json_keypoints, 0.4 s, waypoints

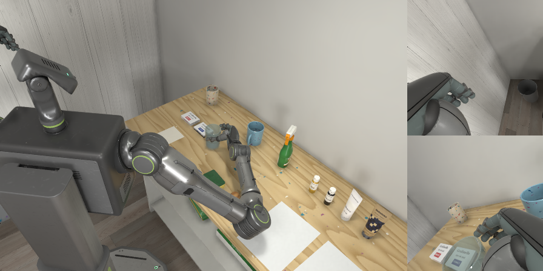R 563 -435 972, 45 78 -44, 87 -50 0, 98, tips 18 0 149, 25 115 150, 5 116 149, -15 115 145, -33 115 126. L 444 406 1392, 0 0 -100, -100 0 0, 114, tips 18 13 147, 25 -124 148, 5 -124 149, -15 -125 145, -33 -123 122. Camera -589 -519 2015, 73 9 -68, 13 -99 1
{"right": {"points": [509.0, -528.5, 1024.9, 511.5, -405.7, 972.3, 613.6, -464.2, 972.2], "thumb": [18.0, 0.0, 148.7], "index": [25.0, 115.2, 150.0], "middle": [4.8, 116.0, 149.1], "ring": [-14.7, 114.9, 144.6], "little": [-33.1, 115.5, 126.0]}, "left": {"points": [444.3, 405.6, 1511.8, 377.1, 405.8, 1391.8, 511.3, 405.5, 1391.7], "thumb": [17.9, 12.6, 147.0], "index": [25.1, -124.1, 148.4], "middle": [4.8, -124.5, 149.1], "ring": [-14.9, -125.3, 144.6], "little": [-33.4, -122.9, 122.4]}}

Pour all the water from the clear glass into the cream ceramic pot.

{"right": {"points": [517.1, -514.0, 1013.7, 521.0, -392.1, 960.9, 620.3, -449.1, 960.6], "thumb": [17.9, -0.8, 148.1], "index": [24.9, 112.3, 149.2], "middle": [4.8, 113.6, 149.0], "ring": [-14.8, 113.5, 144.6], "little": [-33.2, 115.0, 126.9]}, "left": {"points": [444.1, 405.7, 1511.7, 377.0, 405.9, 1391.7, 511.2, 405.6, 1391.7]}}
